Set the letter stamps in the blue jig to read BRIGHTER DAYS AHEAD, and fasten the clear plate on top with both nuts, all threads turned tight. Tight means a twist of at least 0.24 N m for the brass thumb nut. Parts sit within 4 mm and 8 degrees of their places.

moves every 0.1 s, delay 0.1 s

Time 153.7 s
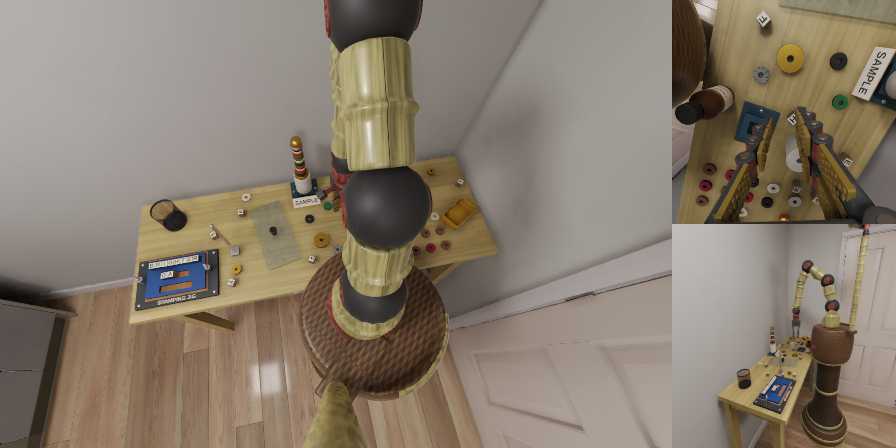C565 R511716369499600500444499583029e516548340

R553503525501495499500
R553503525500495499500
R553503525500495499500
R553504525501495499500
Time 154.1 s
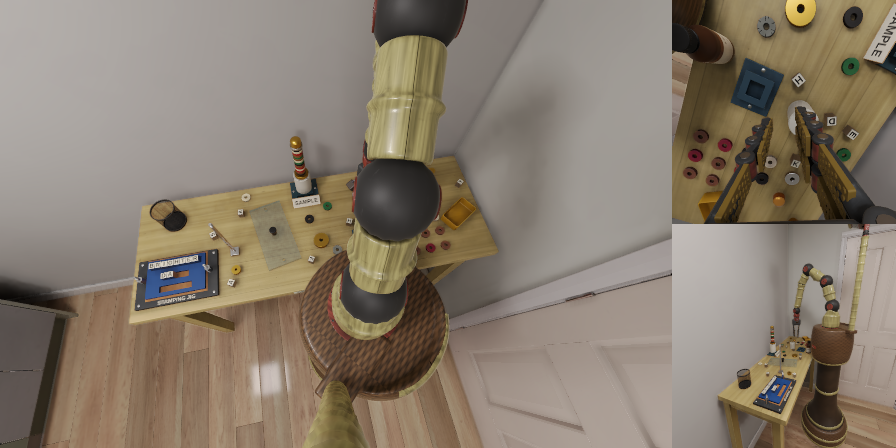C565 R529718378498600500439499579029e526550343

R553505525501495499500
R553505524501495498500
R553505524500495498500
R553505524500495499500
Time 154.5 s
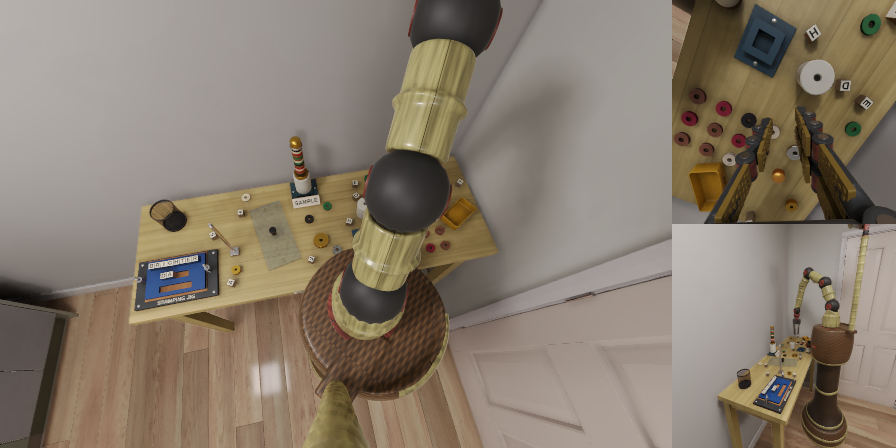C565 R553720389499600500433499574029e542557348

R554505525501495499500
R554506524501495499500
R553507523501495499500
R553507523501495499500
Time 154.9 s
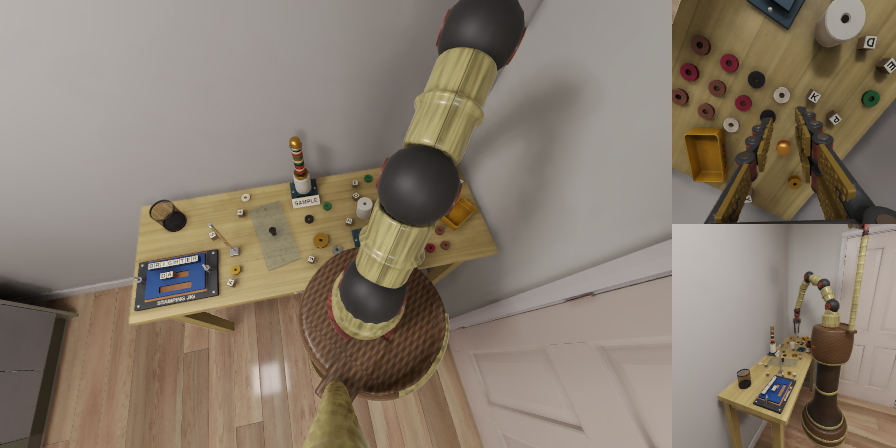C565 R575723399499600500428499569029e554565351

R553507523500495499500
R553507522500495499500
R553507522501496499500
R552508521
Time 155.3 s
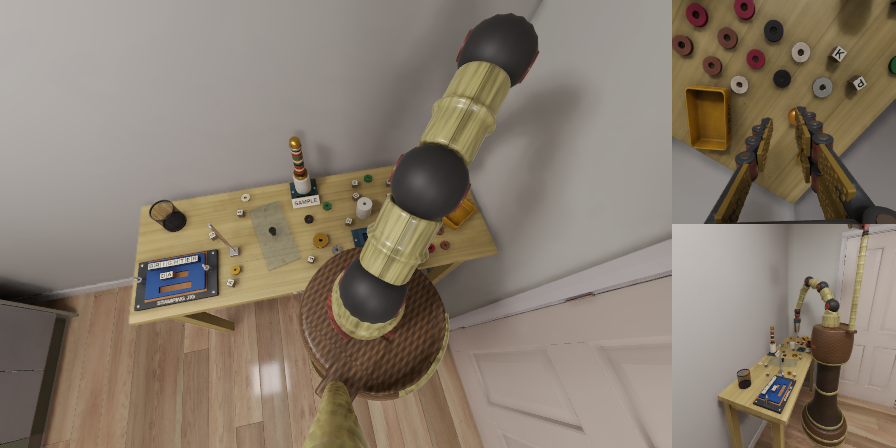C565 R596727408499600500423499564029e565576355

R553509521501499499500
R552509521
R552510521
R549515519
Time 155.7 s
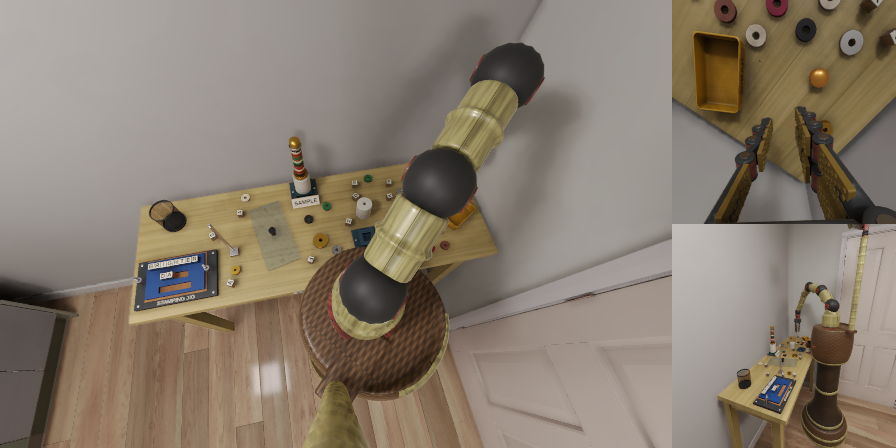C565 R618731418499600500422499562029e576590358

R544522517
R530529511
R516532506
R504526501
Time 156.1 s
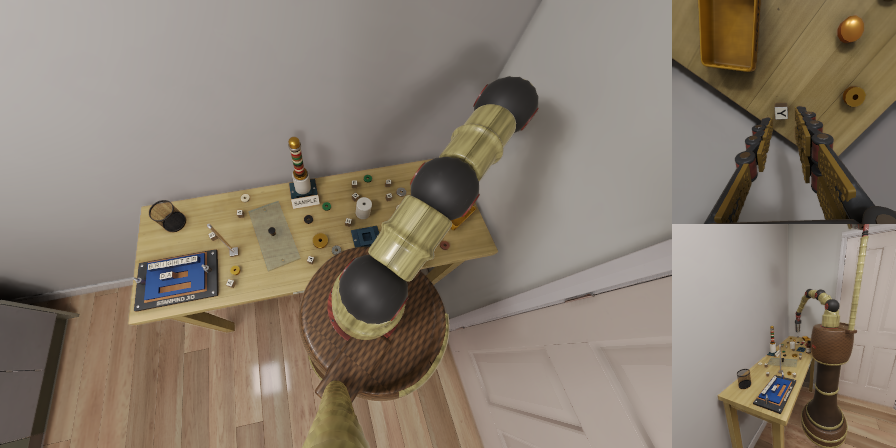C565 R633742424499600500422499562029e583607360

R500515499
R498505499
hold
R499499499
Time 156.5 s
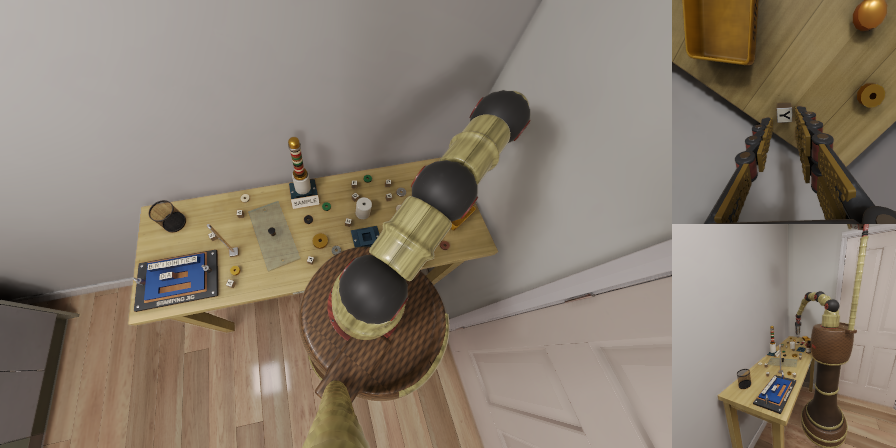C565 R634748424500600500422499563029e584611360

hold
hold
hold
R499498498
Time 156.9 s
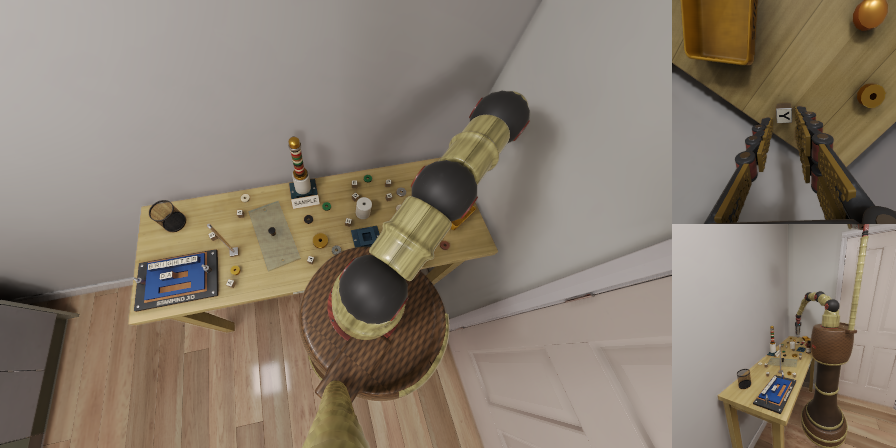C565 R634748424500600501422499563029e583611361

R498498497
hold
R498498498
R499498499
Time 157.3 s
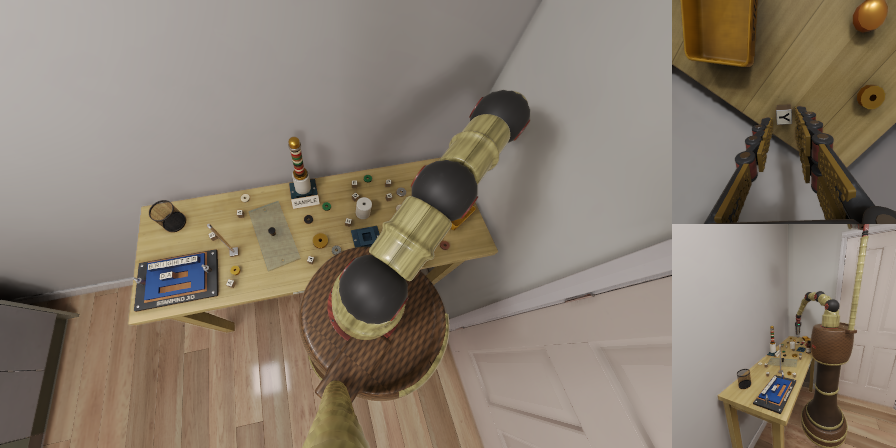C565 R634748424500600501422499563029e583610361

hold
R500500499
R499505499
R499510498
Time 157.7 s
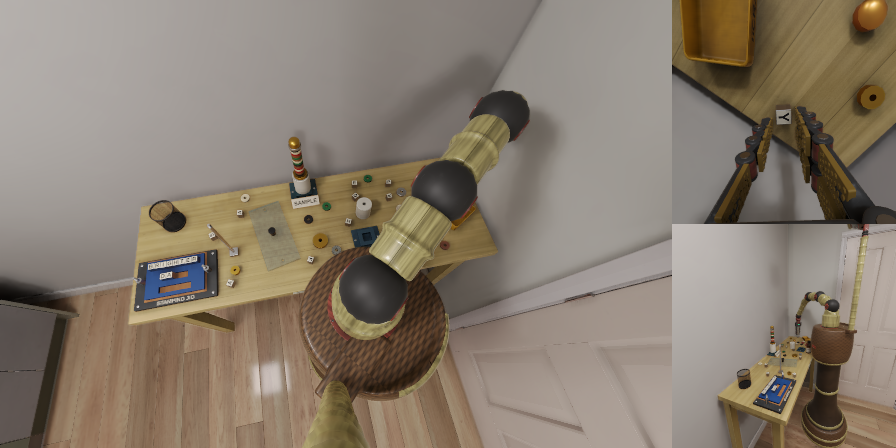C565 R634749424500600501422499563029e584611361

R499513498
R500512498
R500510499
R500506499
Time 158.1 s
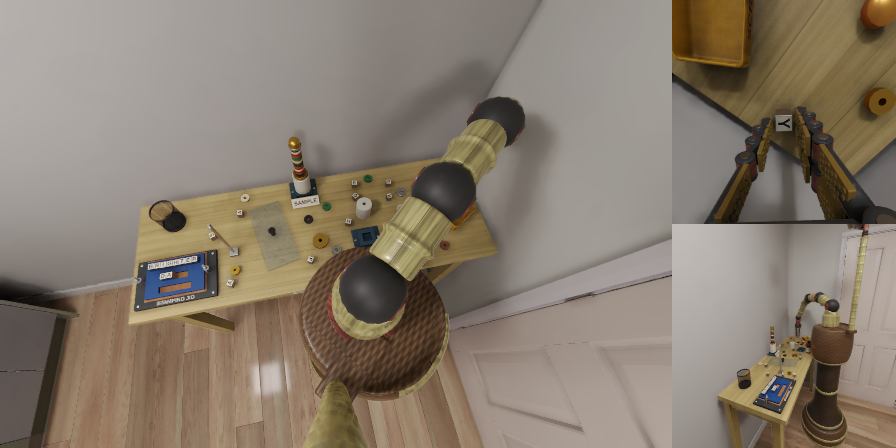C565 R634755424500600501422499563029e584616361

hold
hold
hold
R499498499500500500485
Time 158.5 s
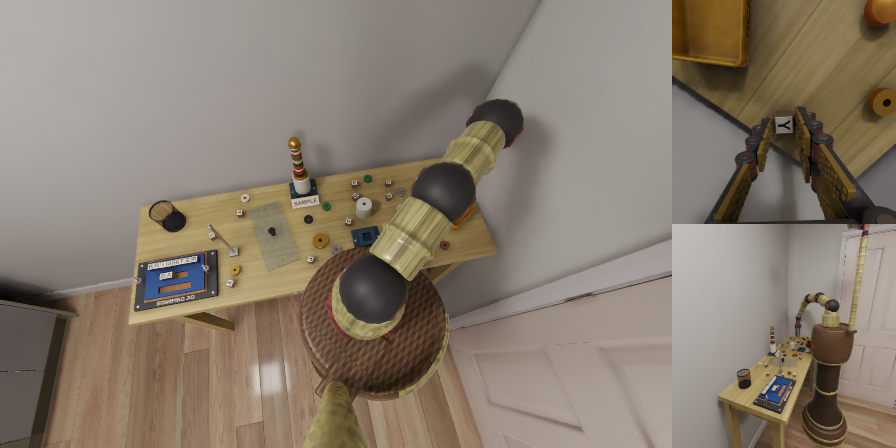C565 R634755424500600501422499563029e584617362

hold
hold
hold
hold
hold
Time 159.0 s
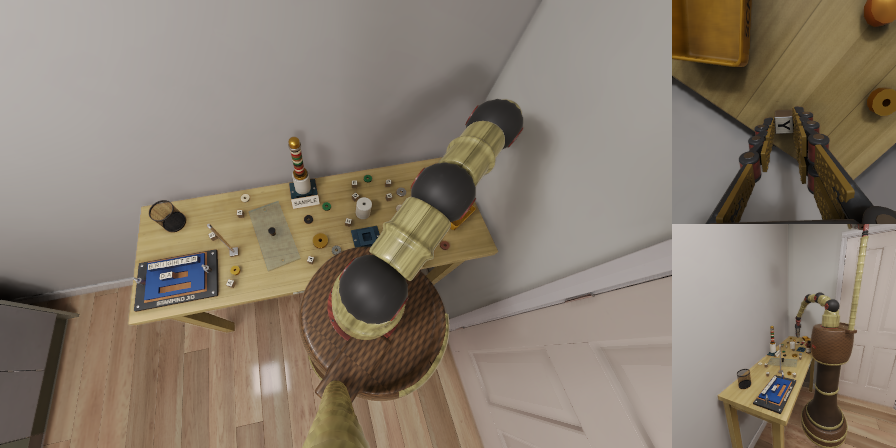C565 R634756424500600500422500563022e584617362

hold
hold
hold
hold
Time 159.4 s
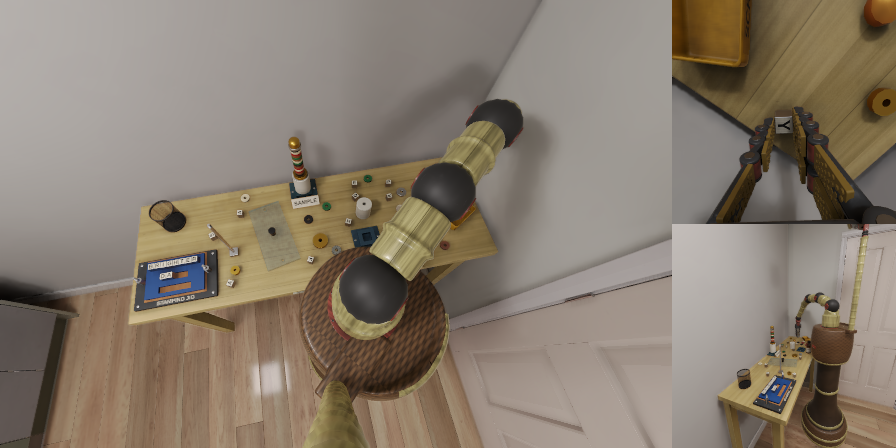C565 R634756424500600500422499563021e584617362

R500491498
R498482498
R493467496
R483459492
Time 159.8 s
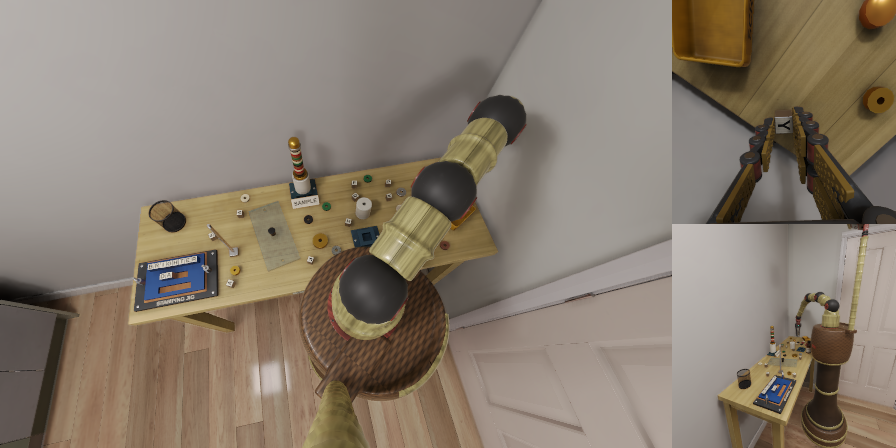C565 R632750423500600501422499563021e583610360

R469462487500501500500
R455473481499502501500
R447484478499503501500
R447486478499504501500
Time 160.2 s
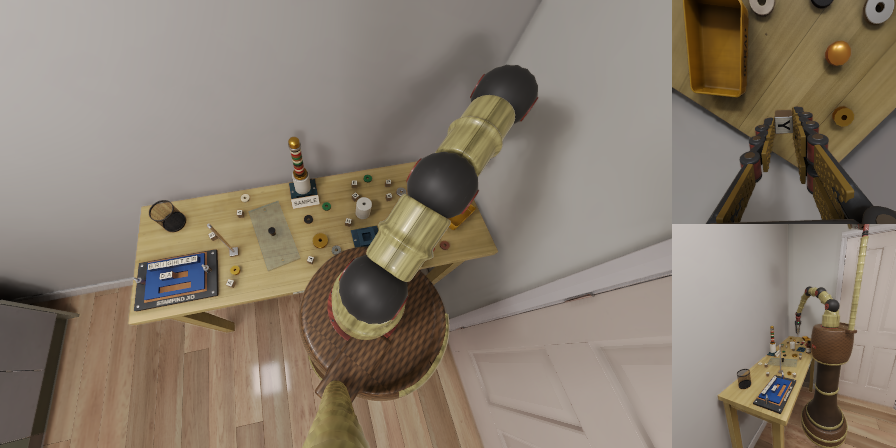C565 R620739418500600501423499564021e577595359

R446489478499504501500e477470500
R447488477500504501500
R447489476500504501500
R447488476500504501500
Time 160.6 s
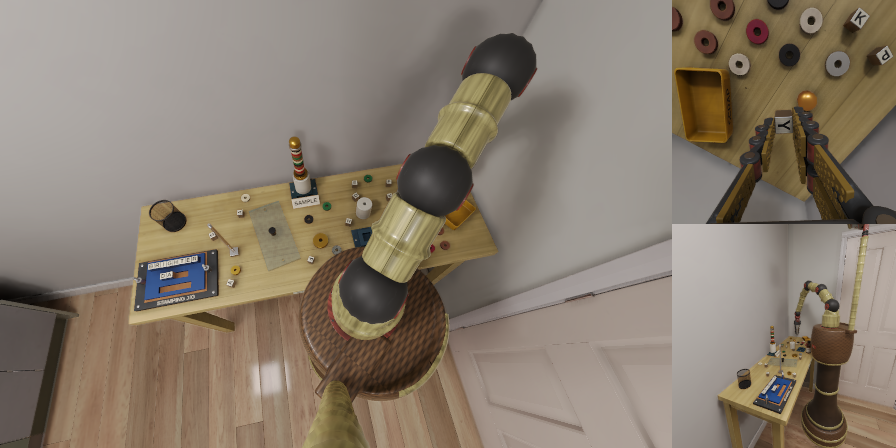C565 R595734408500600501428499569021e565578357

R447489475499504500500
R448489476499504500500
R448490475499505501500
R448490476500505501500
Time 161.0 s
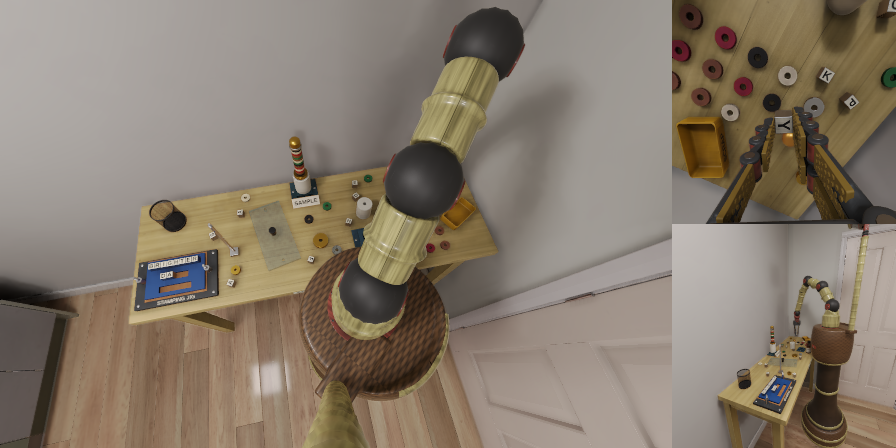C565 R576730400501600501431500573021e556570355

R448490475500504501500
R448490475500504501500
R448490474500504501500
R448490474500504501500
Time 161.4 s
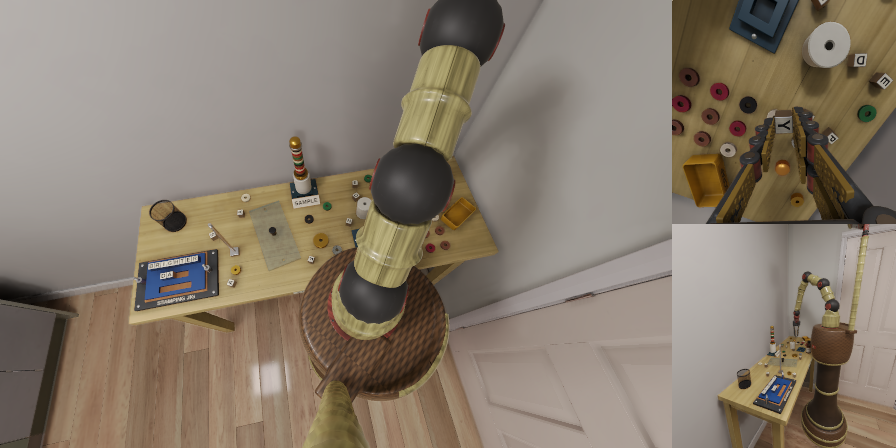C565 R555727391501600501436499577021e544562352

R448491474500504501500
R448491474499504501500
R448491474499504501500
R449491474500504501500
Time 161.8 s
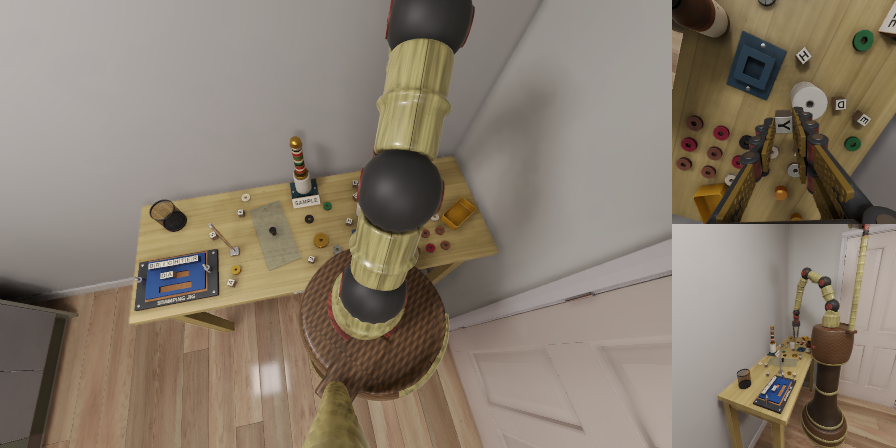C565 R531723379501600501441500581021e527555348

R449492474500504501500
R449492473500504501500
R448492473499504501500
R448492473499504501500
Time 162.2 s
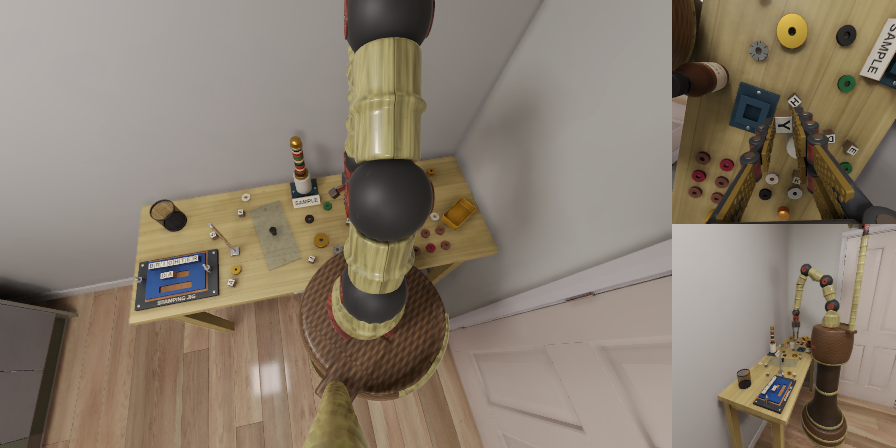C565 R510721369500600501446500584021e512551343

R448492474500504501500
R449493474500504501500
R449493473500504501500
R449493473500504501500
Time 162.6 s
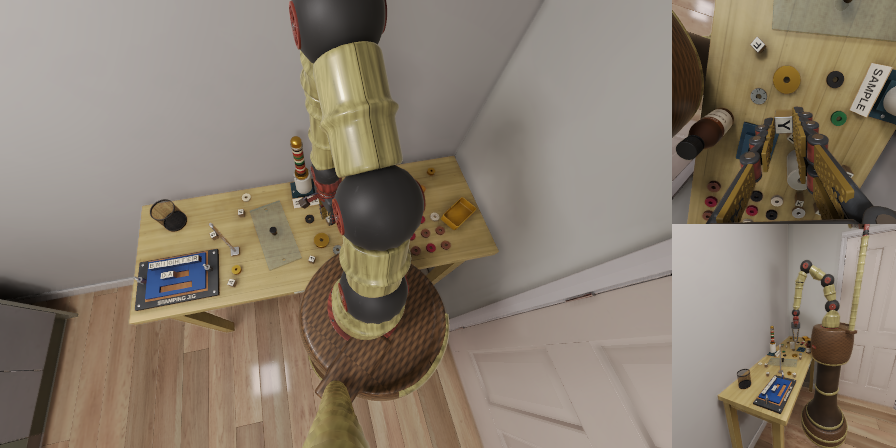C565 R492719360501600501450499587021e501548337

R448493473500504501500
R447494474499504501500
R447495475499504501500
R447496476499504501500
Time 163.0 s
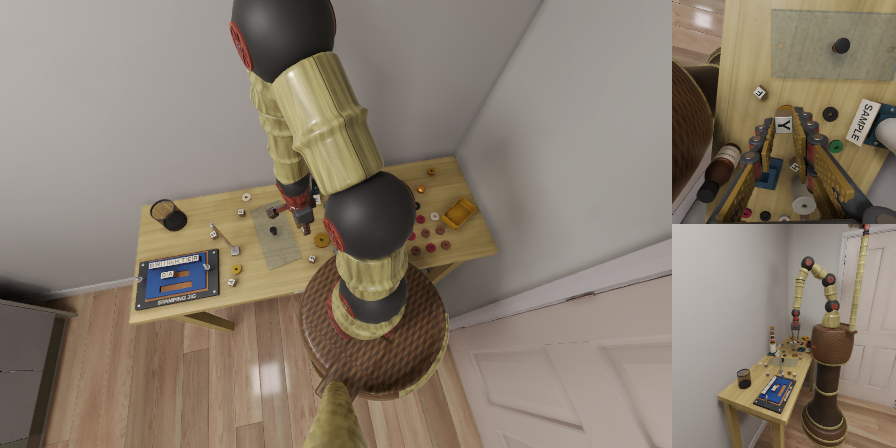C565 R470717349501600501456499590021e487546328

R446497477500504501500
R445498478500505501500
R445499479500505501500
R445500480499504501500
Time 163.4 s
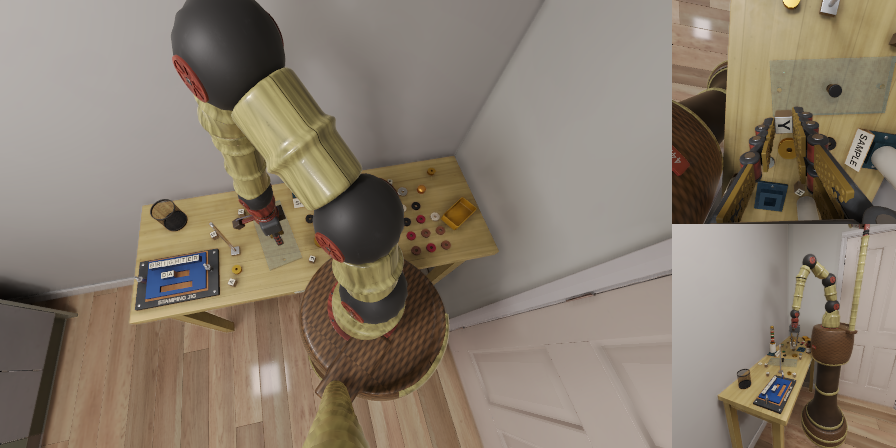C565 R449716340501600502461499592021e474547319

R445501481499504501500
R444502483499504501500
R444503485500504501500
R444504486500504501500
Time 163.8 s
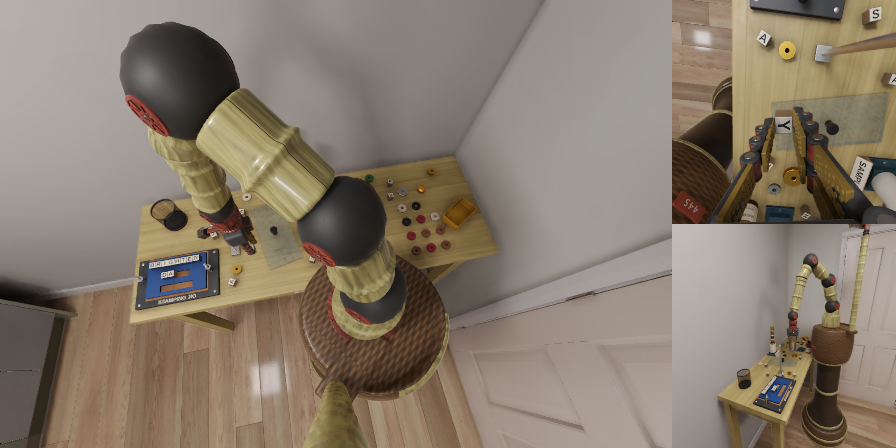C565 R423717331501600501467499595021e459552311

R444505487500504501500
R444506488499504502500
R443507489499504502500
R444508490500504501500
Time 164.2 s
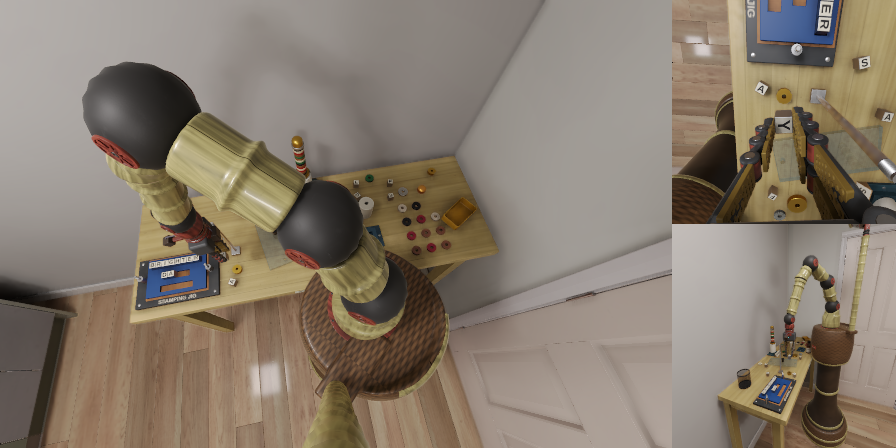C565 R400720326501600501473500596021e447559307

R444509492500504501500
R444511493500504501500
R445512494500504501500
R445513496500503502500
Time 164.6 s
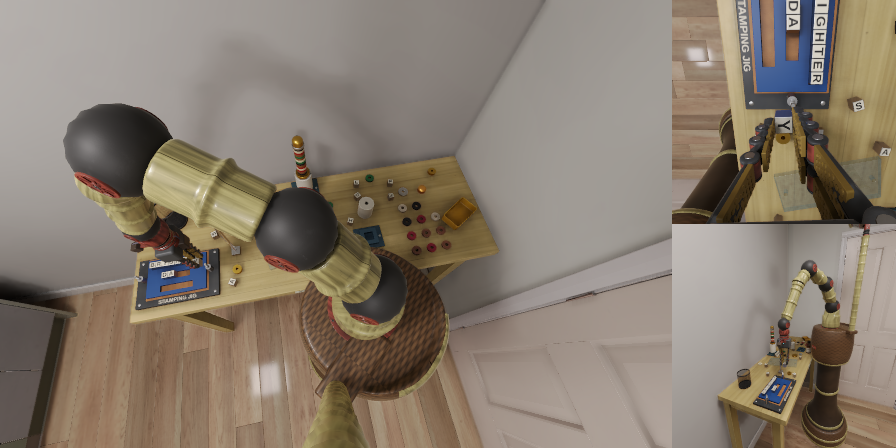C565 R377725323502600501479500598021e435571304

R447516497500502502500
R451519498
R465525499
R480529500
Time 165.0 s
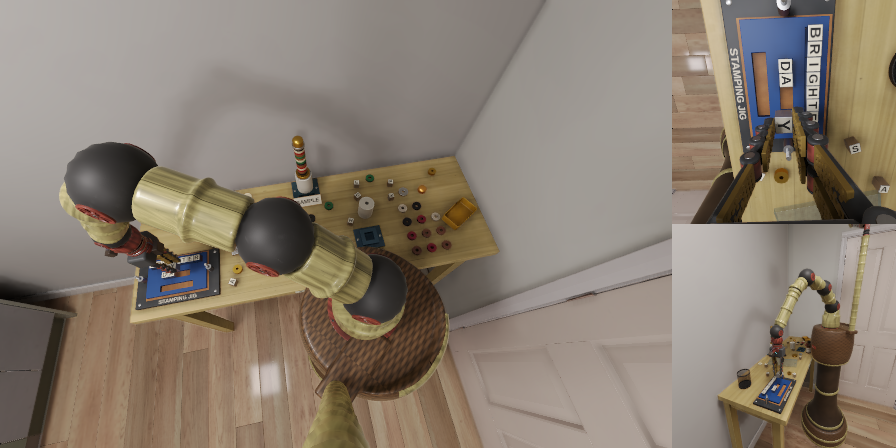C565 R357734321501600501480500598021e425586304

R493525501
R499515501
R502505501
hold
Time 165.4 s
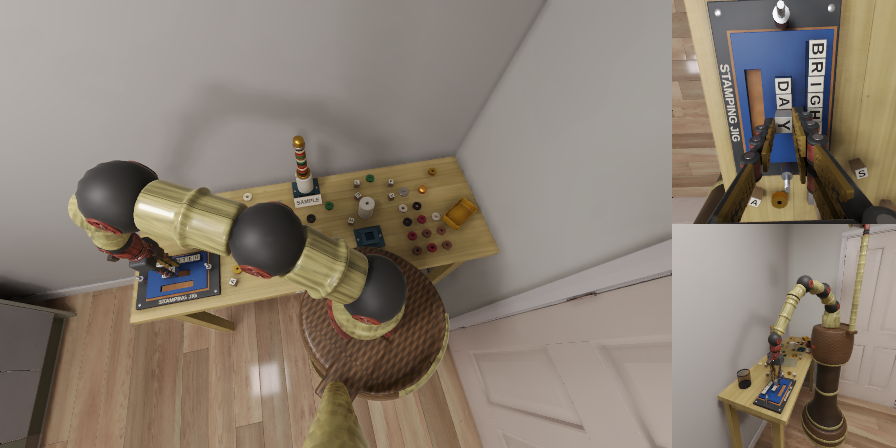C565 R355742321500600501480499598021e422593304

hold
hold
hold
hold
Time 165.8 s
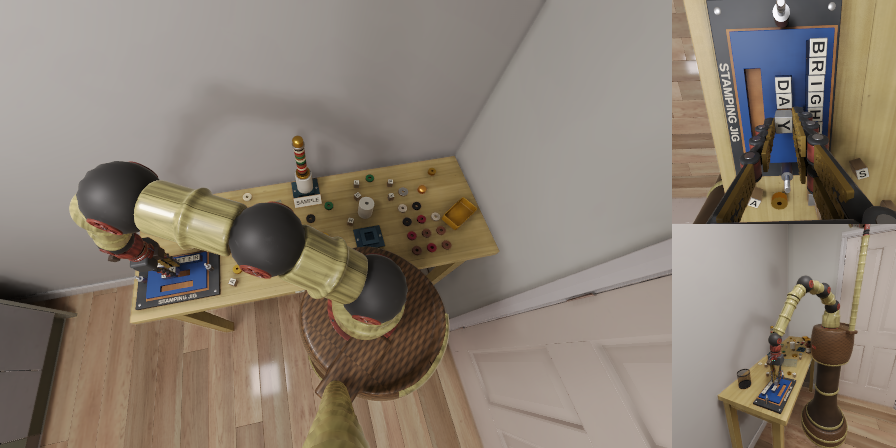C565 R355742322500600501480499598021e422593304

R503498501
hold
R503498501
hold
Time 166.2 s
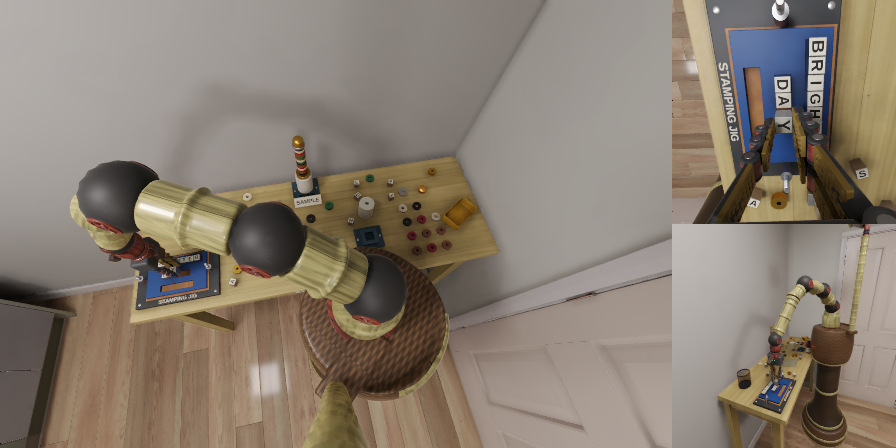C565 R355742322500600501480499598021e422593304

R502498501
hold
R502500500
R502506500
R502511500
R502513500
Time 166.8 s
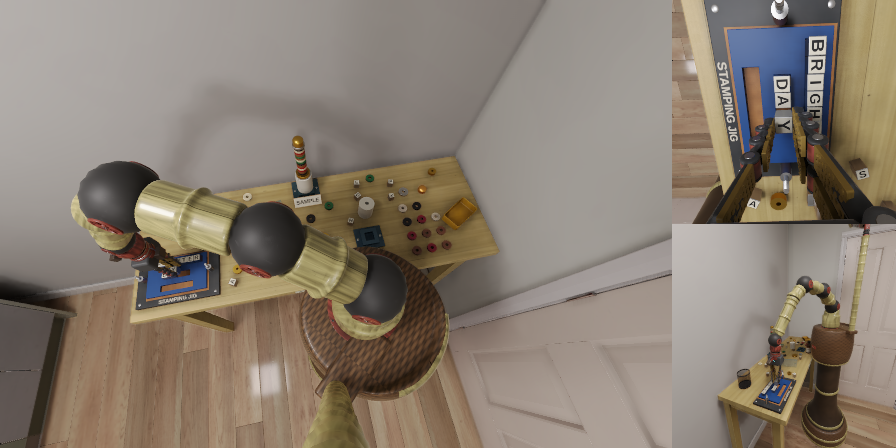C565 R355744322500600501480499598021e421595305

R501511500
R501508500
R501505500
R502505500
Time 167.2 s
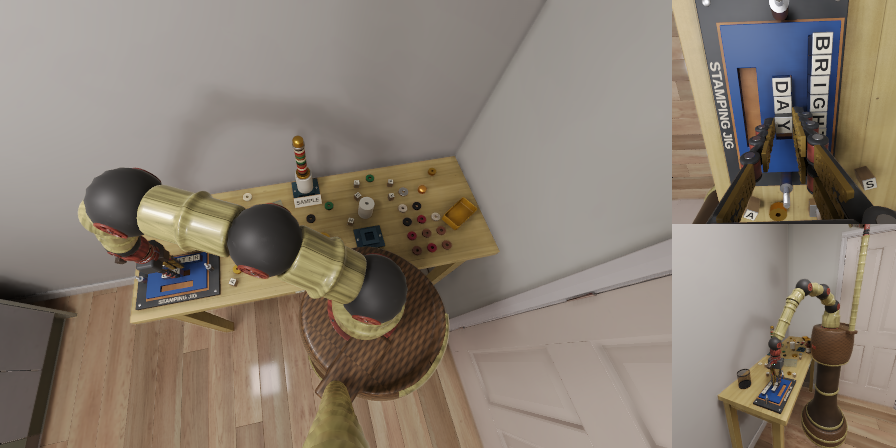C565 R355749322500600501480499598021e420598305

R502505500
hold
hold
R502500500500500500510
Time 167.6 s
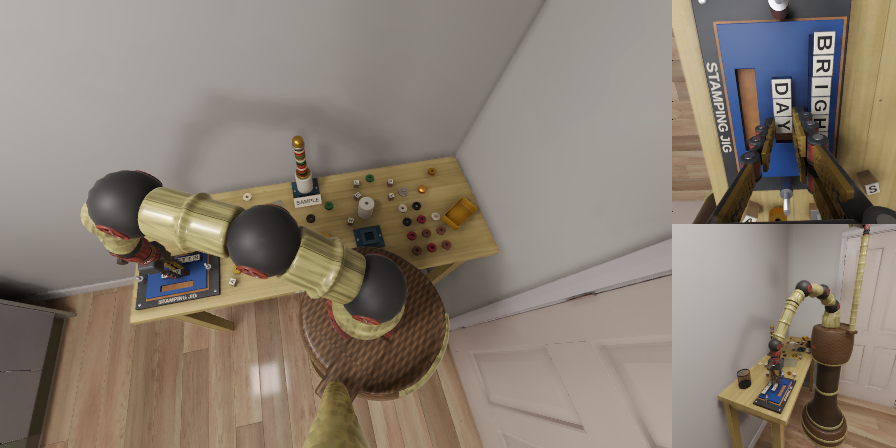C565 R355751322500600501480499598021e419600305

R502500500500500500507
hold
hold
hold
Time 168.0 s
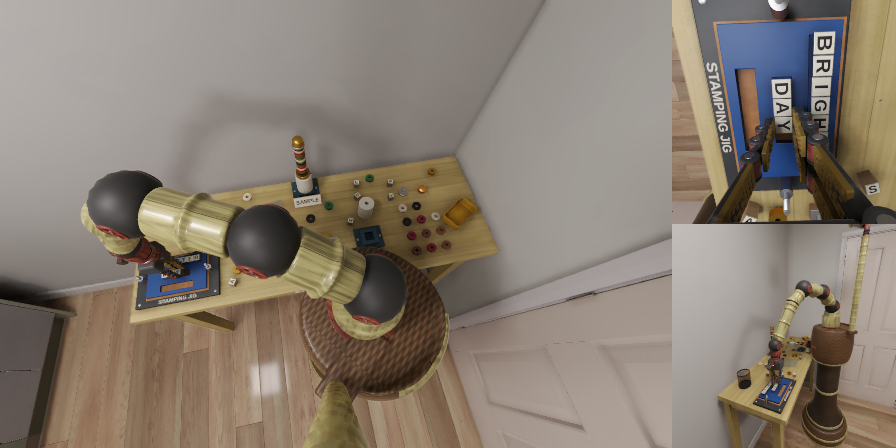C565 R355751322500600501480499598025e419600305

hold
hold
R502493500
R502486500
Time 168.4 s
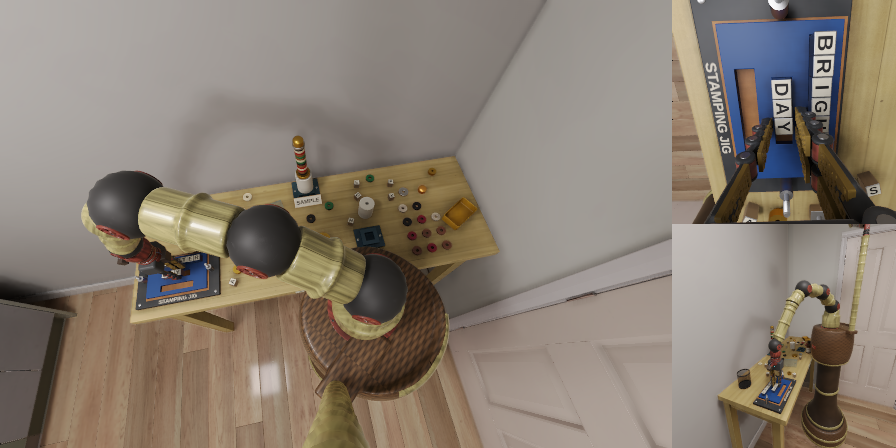C565 R355751322500600501480499598029e420600305

R502477501500497500500
R503469502500492500500
R503467504500487500500
R504470506500483500500
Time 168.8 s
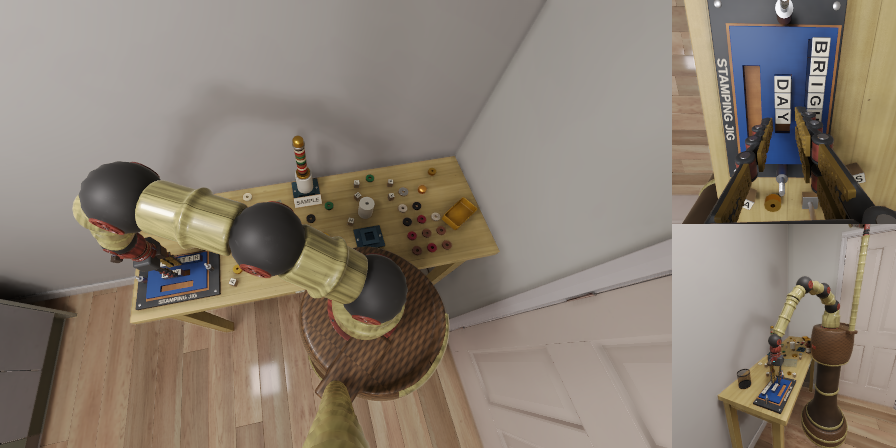C565 R356742323500600501473499596029e422594305

R506474509500481499500
R506475511500480500500
R508476513499480500500
R510477515499481500500
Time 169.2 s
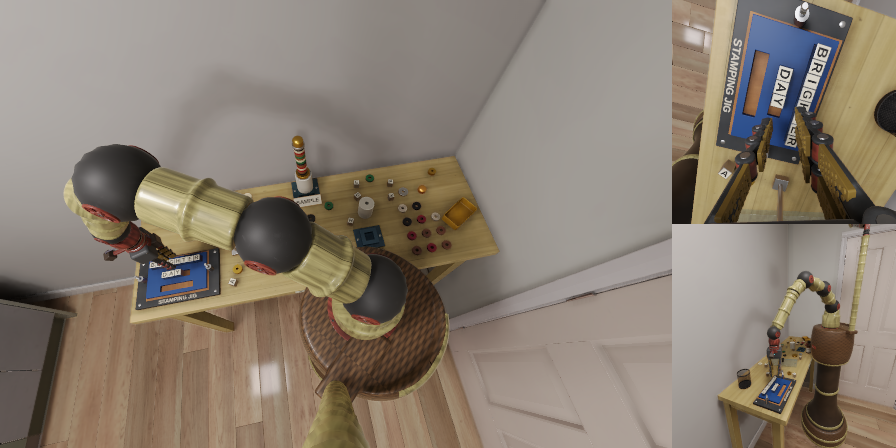C565 R357732326499600501448499585029e426585306

R511479517500481499500
R512482517500480499500
R512484519500480500500
R514487520500480500500
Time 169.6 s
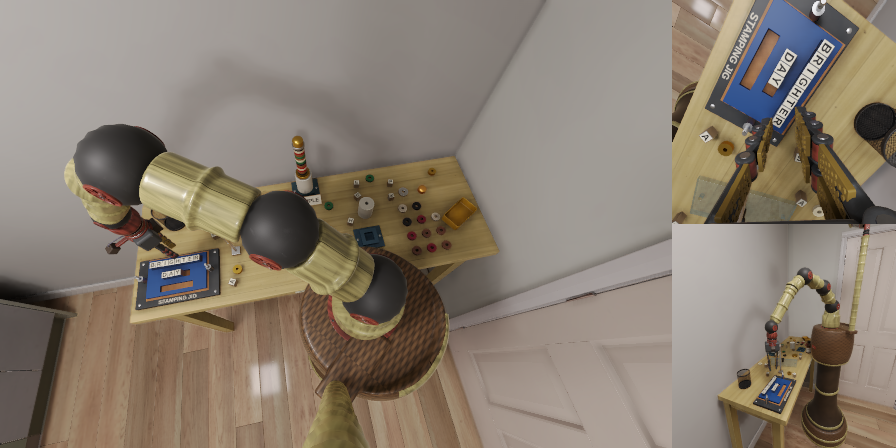C565 R362723334500600501424499565029e431578310

R515490521500481500500
R515493522500481500500
R515497522500480500500
R515499523500480500500
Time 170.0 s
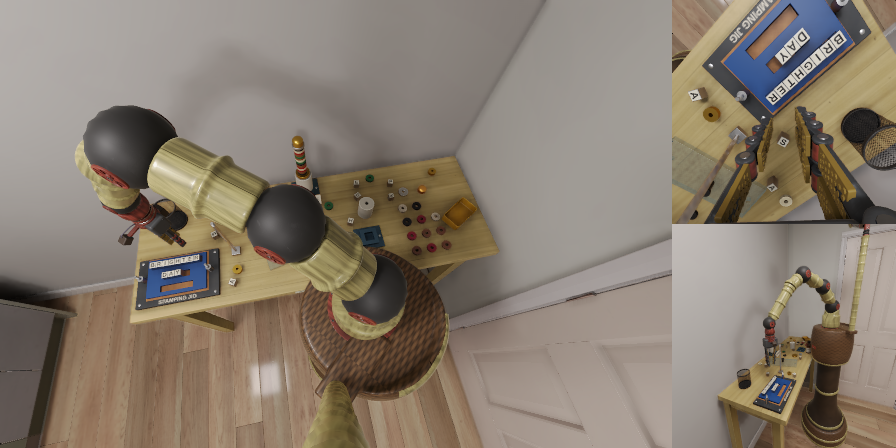C565 R366721342499600501411499545029e434576313

R515502522500481500500
R515504522500481500500e498506516
R515508520500480500500
R514510520500480500500
